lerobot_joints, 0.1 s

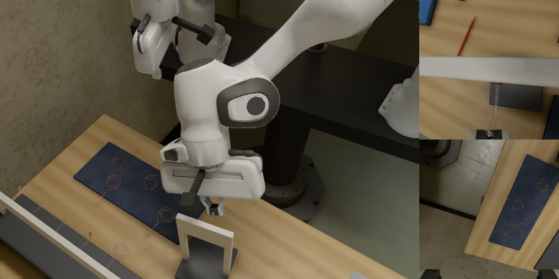R joints -5 -20 20 133 10 64 87, 494 -216 331, 3 5 -100, 97 23 4, 80. L joints 44 35 -11 89 -34 52 -119, 692 -6 180, 43 34 -84, 15 -94 -31, 1. Camera 1012 137 851, -55 -27 -79, -43 90 -1
{"right_j1.pos": -4.6, "right_j2.pos": -20.1, "right_j3.pos": 20.3, "right_j4.pos": 133.2, "right_j5.pos": 10.1, "right_j6.pos": 63.6, "right_j7.pos": 87.1, "right_grip.pos": 100, "left_j1.pos": 44.4, "left_j2.pos": 35.4, "left_j3.pos": -10.6, "left_j4.pos": 89.2, "left_j5.pos": -33.9, "left_j6.pos": 51.5, "left_j7.pos": -118.8, "left_grip.pos": 1}

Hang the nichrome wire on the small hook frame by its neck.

{"right_j1.pos": -4.6, "right_j2.pos": -20.1, "right_j3.pos": 20.3, "right_j4.pos": 133.2, "right_j5.pos": 10.1, "right_j6.pos": 63.6, "right_j7.pos": 87.1, "right_grip.pos": 100, "left_j1.pos": 45.4, "left_j2.pos": 35.7, "left_j3.pos": -11.9, "left_j4.pos": 90.4, "left_j5.pos": -36.9, "left_j6.pos": 49.2, "left_j7.pos": -117.1, "left_grip.pos": 6}
